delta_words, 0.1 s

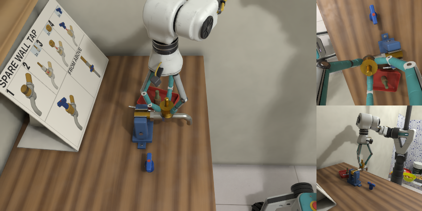R -2 653 586, -1 100 0, -68 0 73, 32, tips 0 -23 198, 20 9 199, -19 13 199. Base. Camera 777, -3 74 67, 100 4 0

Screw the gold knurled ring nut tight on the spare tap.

R right 2 up 1 away 1 cw 3 tipright 1 open 2t500535486i451483476m534462478
